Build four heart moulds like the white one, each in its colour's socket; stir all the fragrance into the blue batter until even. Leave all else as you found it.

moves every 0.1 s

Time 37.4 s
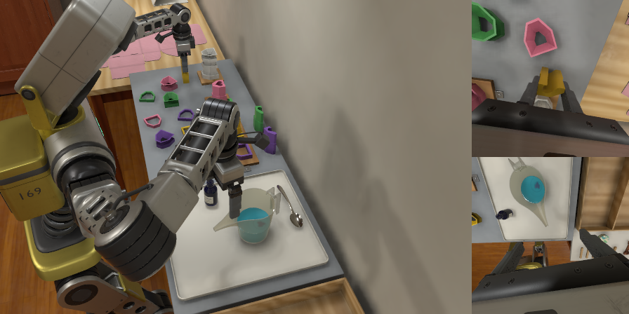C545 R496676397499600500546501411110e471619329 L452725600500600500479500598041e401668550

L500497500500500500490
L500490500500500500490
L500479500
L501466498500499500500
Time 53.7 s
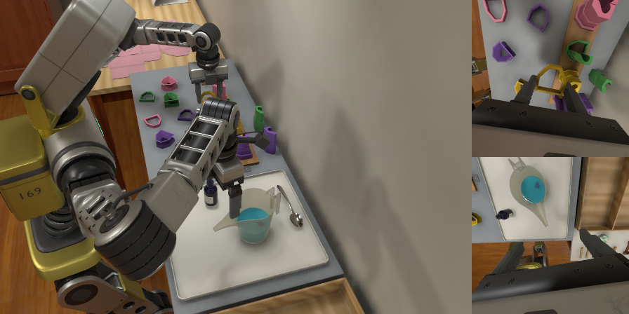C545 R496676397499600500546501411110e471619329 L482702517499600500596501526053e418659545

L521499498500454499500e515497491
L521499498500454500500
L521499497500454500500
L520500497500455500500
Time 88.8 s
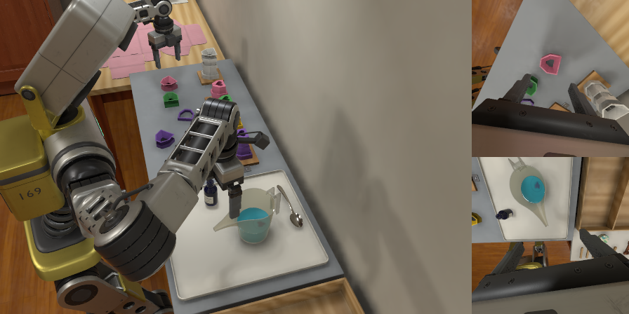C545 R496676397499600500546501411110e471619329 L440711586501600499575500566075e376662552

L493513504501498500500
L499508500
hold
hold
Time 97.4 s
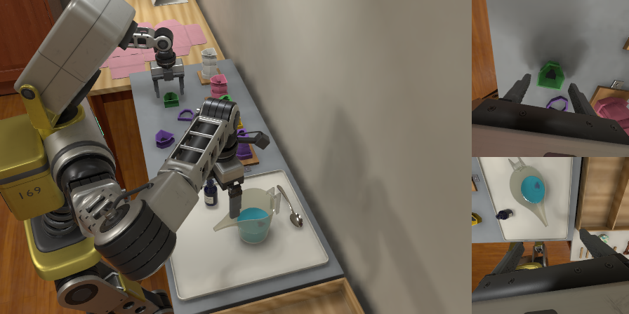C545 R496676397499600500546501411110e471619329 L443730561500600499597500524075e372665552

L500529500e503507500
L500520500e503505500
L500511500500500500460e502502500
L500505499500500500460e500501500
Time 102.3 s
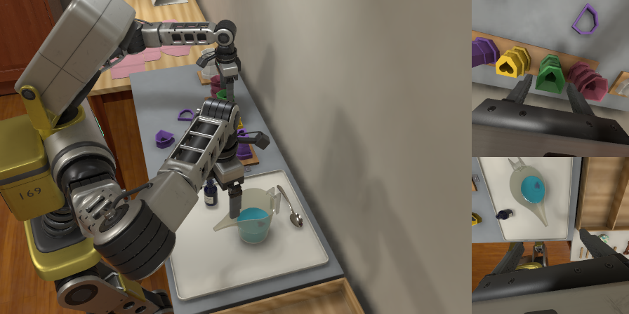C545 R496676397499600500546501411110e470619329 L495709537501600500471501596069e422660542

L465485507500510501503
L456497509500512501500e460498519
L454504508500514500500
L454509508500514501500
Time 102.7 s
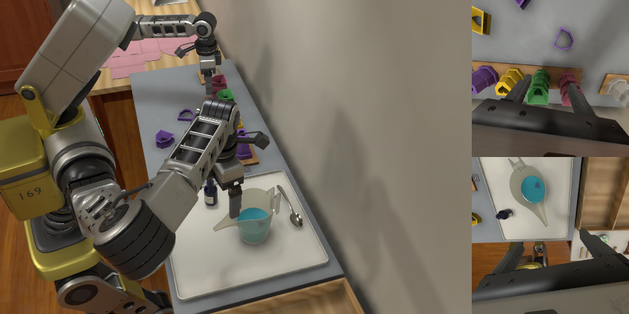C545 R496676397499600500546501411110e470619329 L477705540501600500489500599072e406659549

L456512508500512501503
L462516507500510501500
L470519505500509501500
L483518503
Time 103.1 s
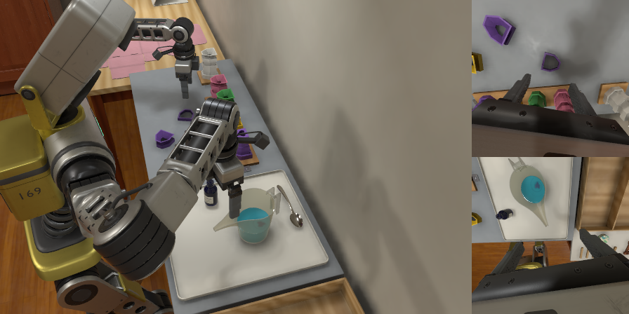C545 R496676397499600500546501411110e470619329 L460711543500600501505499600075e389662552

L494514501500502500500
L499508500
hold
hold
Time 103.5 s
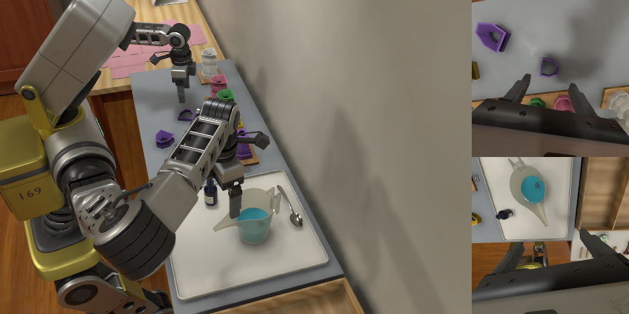C545 R496676397499600500546501411110e470619329 L459715543500600501507499600075e387664553

L501506500
L501515500499499500500
L501527500
L501536500
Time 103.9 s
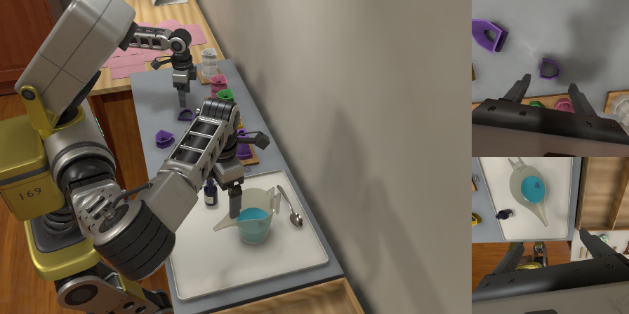C545 R496676397499600500546501411110e470619329 L459720543500600500506500600075e388666552

L500538500e502509499
L499534500e502508499
L500524500e503507499
L500516500500500500460e501503500
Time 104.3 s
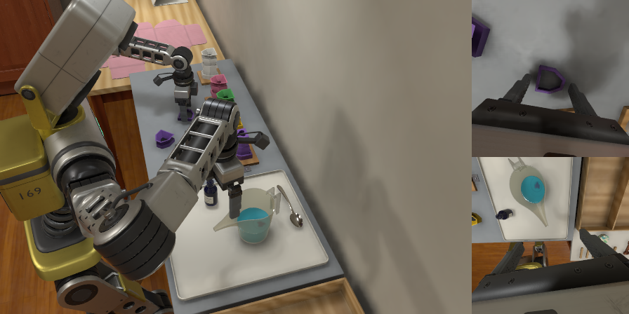C545 R496676397499600500546501411110e470619329 L459735543500600500506500600075e388670552

L500508500500500500460e500501500
L500501500500500500460
L500499500500500500490
L500499500500500500490
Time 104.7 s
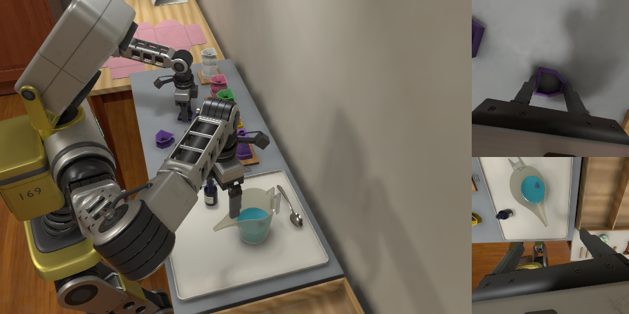C545 R496676397499600500546501411110e470619329 L459738543500600500506500600053e389670552

L500494500500500500490
L500486500
L501474499500499500500
L502463498500498500500
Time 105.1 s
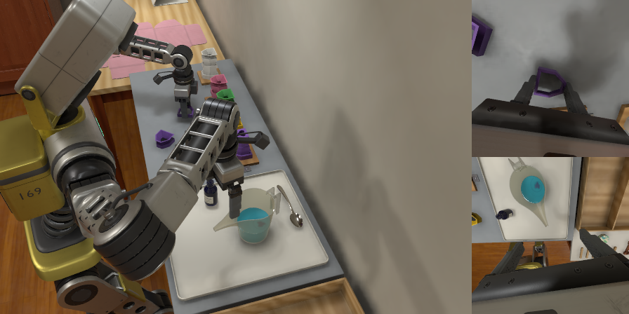C545 R496676397499600500546501411110e470619329 L459732543500600500506500600053e388668552

L505457496500495500500
L508455492500491500500
L513457486500485500500
L518461481500479500500
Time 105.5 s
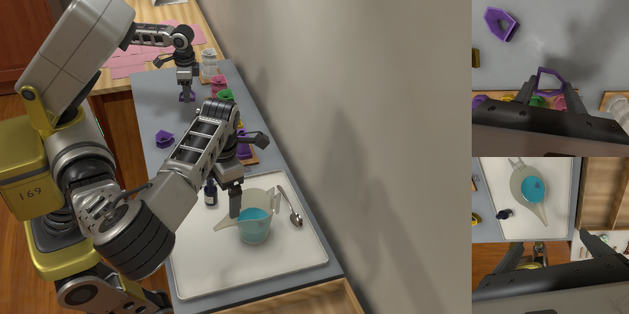C545 R496676397499600500546501411110e470619329 L463713540500600500492500600053e392663552

Re500500499 L524468474500472500500e531486495
L529477469500467500500
L532487465500462500500
L534494463500459500500
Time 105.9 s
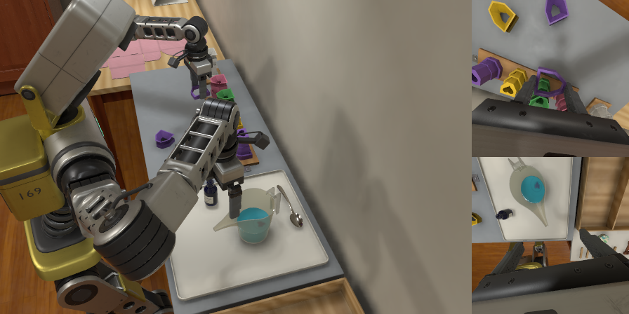C545 R496676397499600500546501411110e470619329 L475702527500600500446500584053e407659549

L535498462500459500500
L535499462500459500500e539494479
L535500463500458499500
L534500464500459499500
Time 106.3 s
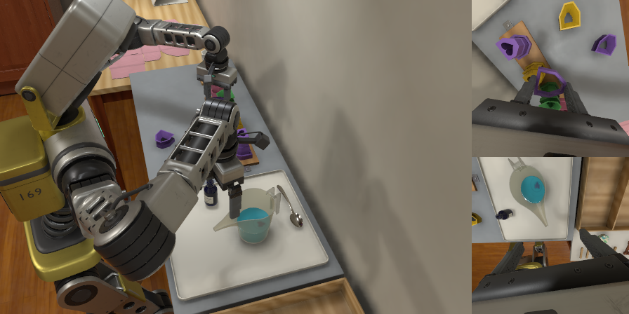C545 R496676397499600500546501411110e470619329 L490701510500600500407500537053e425657540

L532503465500461500500
L531506467500463500500
L527512472500468499500
L521517477500475499500
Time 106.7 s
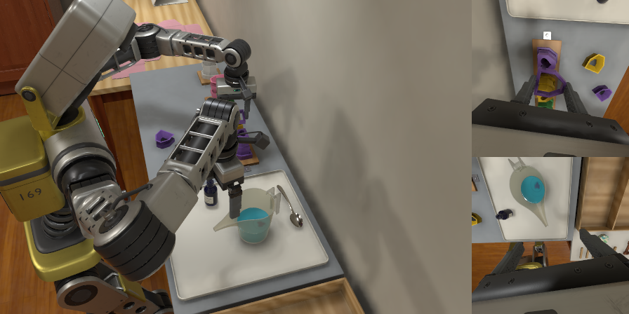C545 R496676397499600500546501411110e470619329 L504704496499600500401499484053e439658527

L512518487500486499500
L504515496500495500500
L500508500
hold
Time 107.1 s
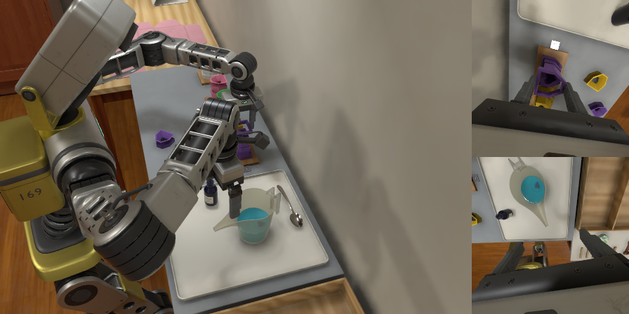C545 R496676397499600500546501411110e470619329 L507710493500600500404499471053e442661524

hold
hold
L499506500500500499500
L498511499
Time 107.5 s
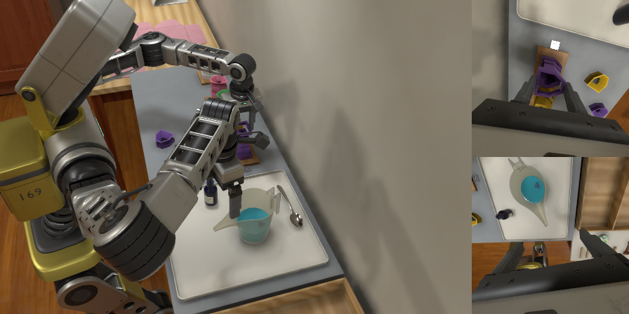C545 R496676397499600500546501411110e470619329 L507712493500600500404500471053e442661525

L499513499e498503502
L500513500
L500518500
L500524500
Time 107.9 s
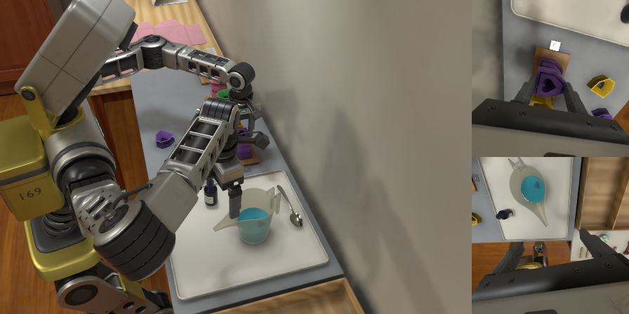C545 R496676397499600500546501411110e470619329 L506718493500600500404500471053e442664525

L500521500
L500514500
L500506500
hold
hold
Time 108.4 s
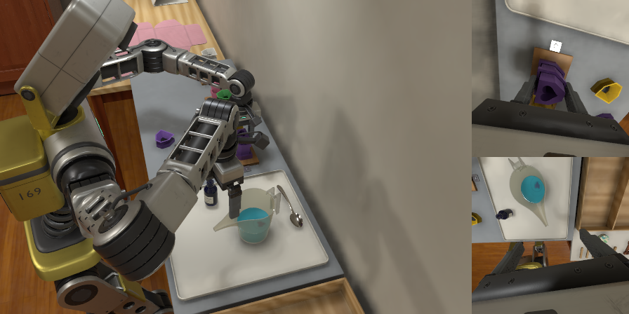C545 R496676397499600500546501411110e470619329 L506724493500600500404500471053e441667525

L500503500500500500516
hold
L500502500
hold
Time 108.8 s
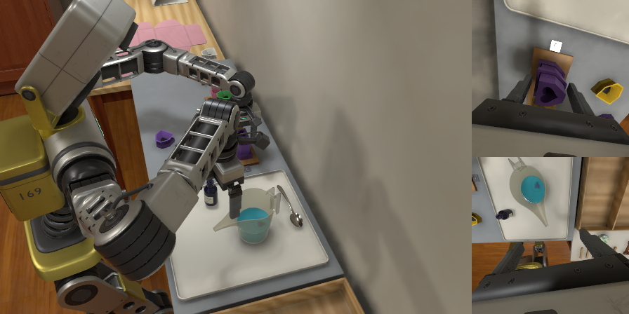C545 R496676397499600500546501411110e470619329 L506725493500600500404500471069e442667525

L500498500
L500493500
L500486500
L500473500
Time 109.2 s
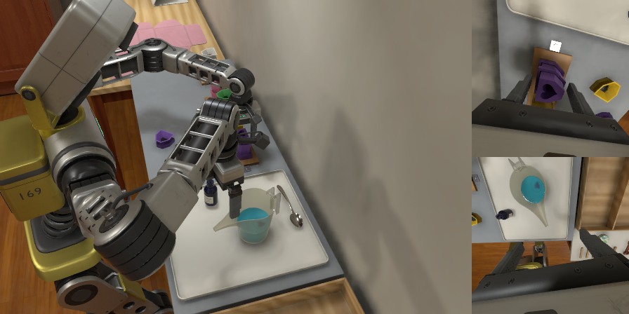C545 R496676397499600500546501411110e470619329 L506722493501600499404500471069e441666525

L497464500500501500500
L485466497500504500500e491481510
L470475495500508500503
L458486493500511500500
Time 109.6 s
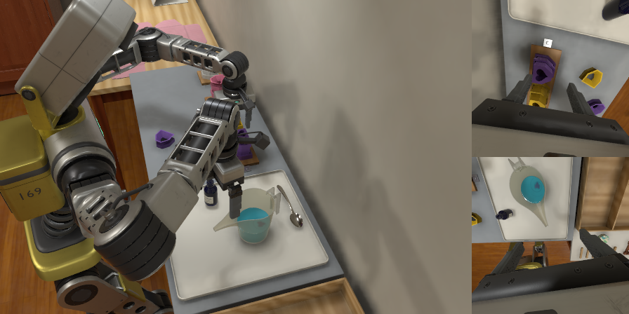C545 R496676397499600500546501411110e470619329 L500708492501600500403501477072e438659529

L452497492500512501500
L450504492500513501500
L451508492500513501503
L456512492500511501500
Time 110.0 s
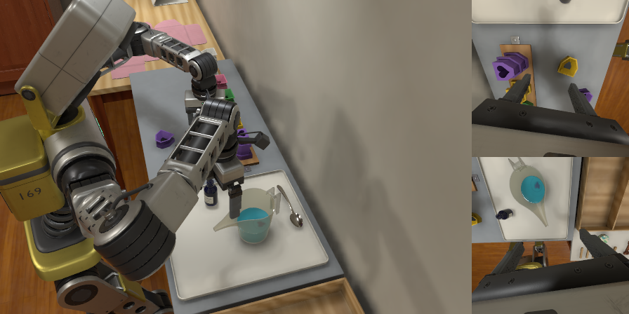C545 R496676397499600500546501411110e470619329 L479708488501600500400501496075e428660538

L463517493500509501500e485506510
L478518496500506501500
L492515499
L499509500
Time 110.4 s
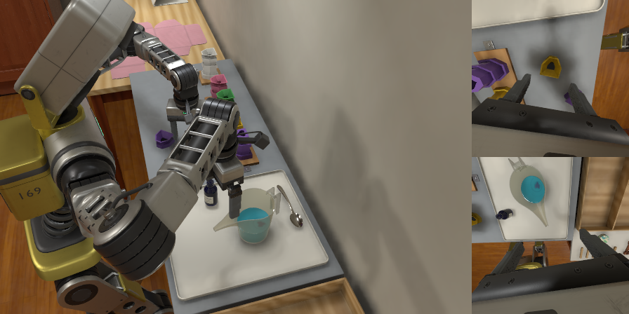C545 R496676397499600500546501411110e471619329 L469715486500600500400500505075e423663541

L500503500500500500500
hold
hold
L500506499
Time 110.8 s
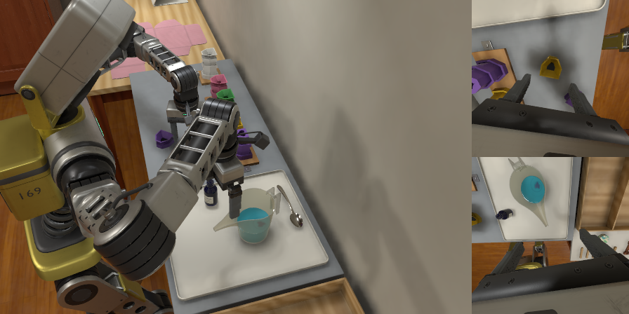C545 R496676397499600500546501411110e471619329 L469716486500600500400500505075e423664541

L500514499
L500527499
L500536500
L500538500
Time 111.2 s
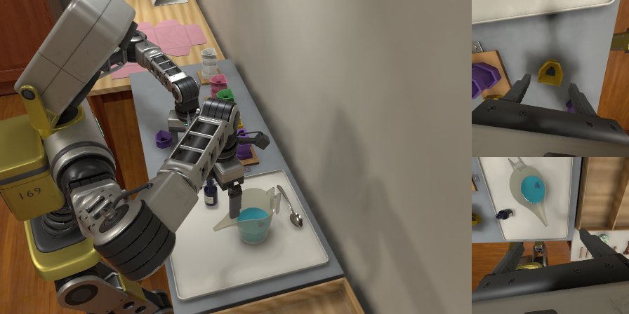C545 R496676397499600500546501411110e471619329 L469726486500600500400500505075e423669541

L500533500
L500524500
L500515500500500500460
L500507500500500500460
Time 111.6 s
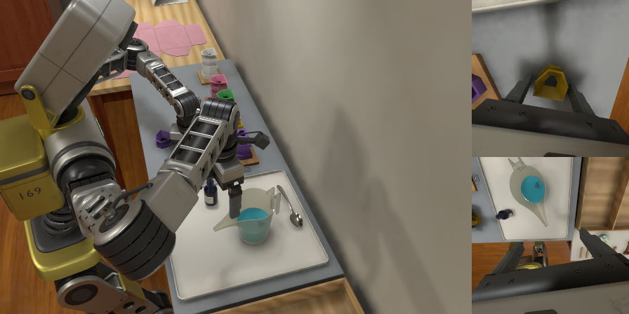C545 R496676397499600500546501411110e470619329 L469737486500600500400500505055e422675540

L499502500500500500460
L499502500500500500490
L499501500500500500490
L499496500500500500490e501493501
L499488500e500492502
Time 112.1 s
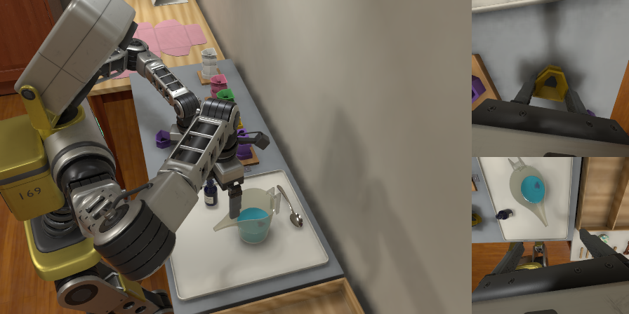C545 R496676397499600500546501411110e471619329 L468737485500600500400500505053e422674540

L501475501e500486503
L502464502500502500500
L505457503500505500500
L507455506500508501500
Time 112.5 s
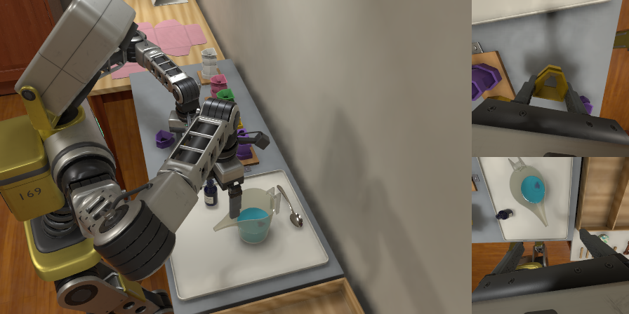C545 R496676397499600500546501411110e470619329 L469723486501600500400501509053e423667541

L512456511500513501500
L518460515500518500500
L525468521500525500500
L530476526500532500500
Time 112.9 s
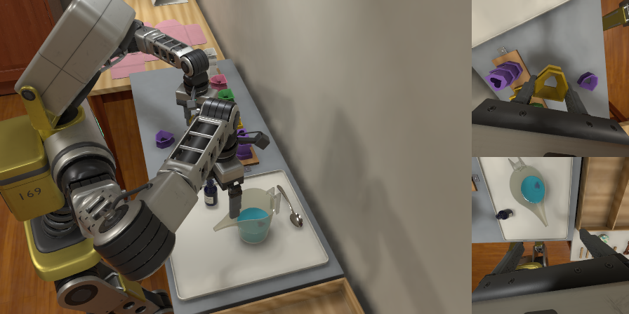C545 R496676397499600500546501411110e470619329 L477705493500600500406500535053e424659541

L534486530500536500500
L536495532500538500500
L536501532501538499500e512496491
L534506529501536499500
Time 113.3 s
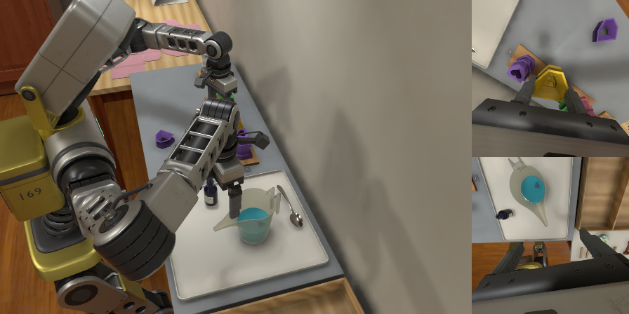C545 R496676397499600500546501411110e470619329 L490702505499600499433500575053e428657538

L529512525501531499500
L523518520500525499500
L514519512500515499500
L505516504
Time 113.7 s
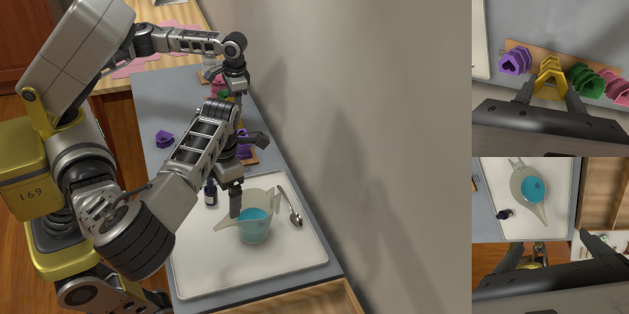C545 R496676397499600500546501411110e470620329 L501707515500600499469501595053e432660535

L500509500501501500500
hold
hold
hold
L500504500
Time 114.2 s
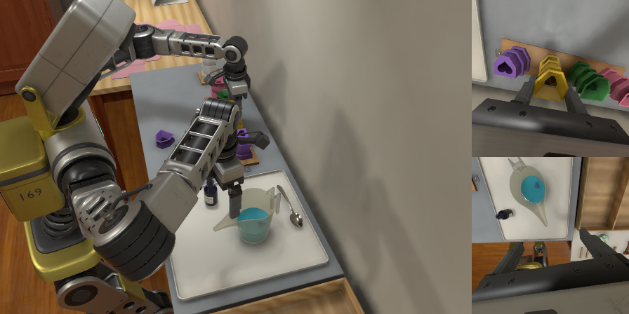C545 R496676397499600500546501411110e470620329 L502710515500600500472500596053e432661534

L500508500500499499500
L500510500
L501509500
L501509500
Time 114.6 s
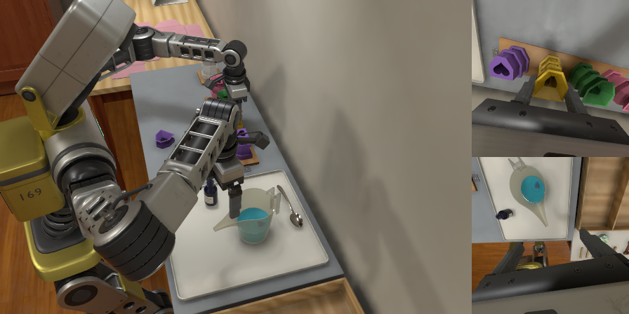C545 R496676397499600500546501411110e470620329 L502714515501600500471500596053e432663535

L500509500
L500505500
hold
hold
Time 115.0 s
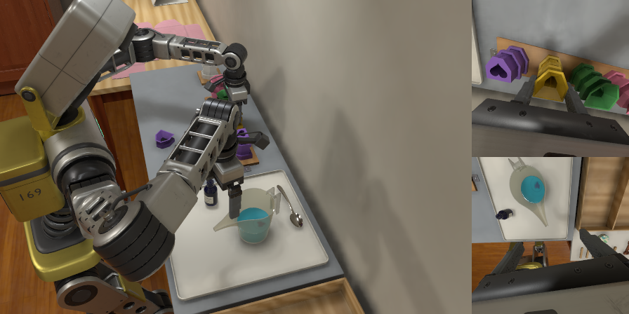C545 R496676397499600500546501411110e470619329 L502716515501600500471500596053e432664535

L500502500500500500516
hold
hold
hold
L500499500
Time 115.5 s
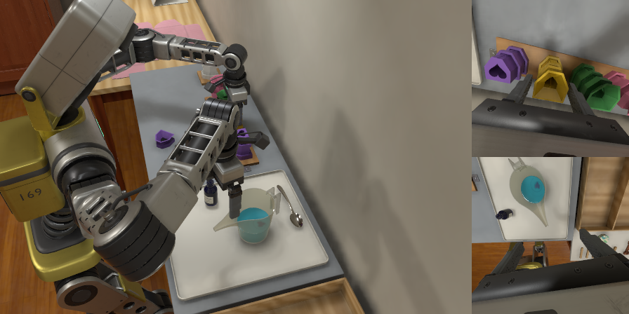C545 R496676397499600500546501411110e470620329 L502717515501600500471500596069e432664535

L500494500
L500487500
L499475500500501500500
L495468499500502500500e498483502
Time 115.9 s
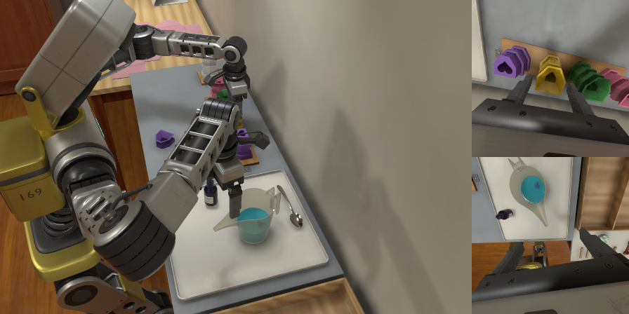C545 R496676397499600500546501411110e470620329 L501709515501600500472500596069e432662535

L480473497500507500500e487486511
L464484496500513501503e475492519
L455495496500517501500
L452501495500518501500
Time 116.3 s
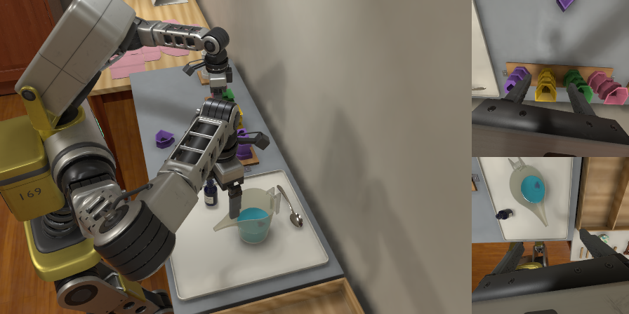C545 R496676397499600500546501411110e470619329 L486703513501600500491500600072e423658542

L451504494499519501500
L450506494499519501500
L450508494500518501500
L452508494500518501503
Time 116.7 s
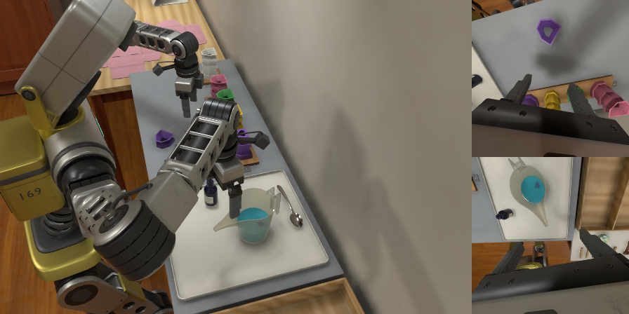C545 R496676397499600500546501411110e470619329 L467705511501600500516500599072e407660549

L454509494500518501500e465502510
L455511495500517501500e464501509
L460514495499515501500
L467517496499512501500
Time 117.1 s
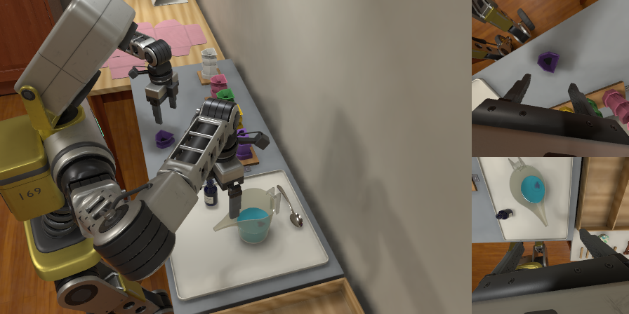C545 R496676397499600500546501411110e470619329 L448709508500600500540500592075e392662552

L481516497500507501500
L493513499
L499508500
L500503500
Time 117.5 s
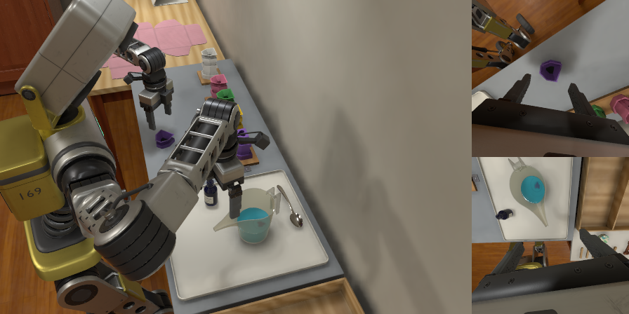C545 R496676397499600500546501411110e470619329 L443715508499600500546500589075e387664553

hold
hold
L500506499500500499500
L500514499
L500527500
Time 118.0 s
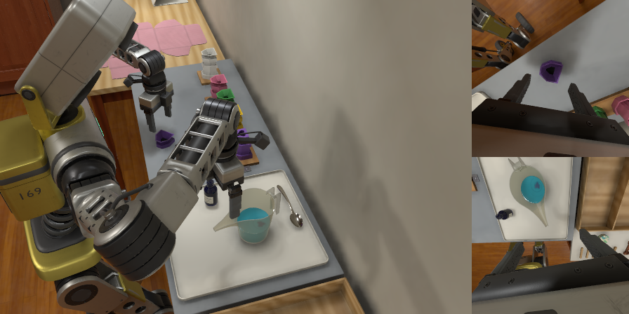C545 R496676397499600500546501411110e470619329 L443717507500600500546500589075e387665553

L501537500
L501538499
L500533500
L500525500
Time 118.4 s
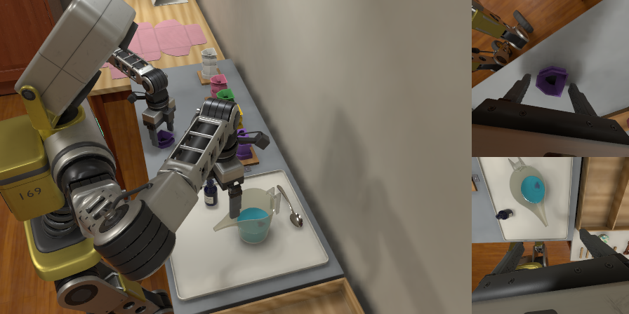C545 R496676397499600500546501411110e470619329 L443732507500600500546500589075e387671552

L500516500
L500507500
hold
L500500500
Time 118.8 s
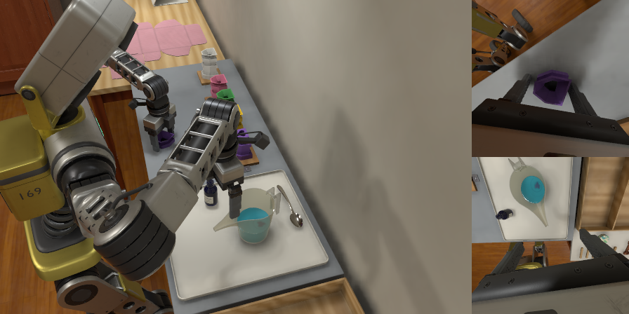C545 R496676397499600500546501411110e470619329 L443738507500600500545500589075e388673552

L500500500499500500460
L500500500499500500460
L500500500500500500460
L500500500500500500490
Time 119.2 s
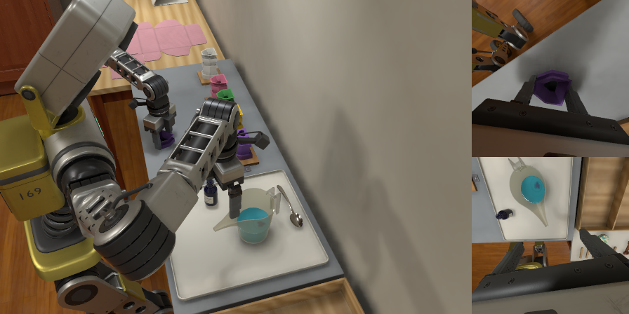C545 R496676397499600500546501411110e470619329 L443738507500600500545500589053e387673552

L500497500500500500490
L500491500500500500490
L506482499500502500500
L516474496500506500500e517489500
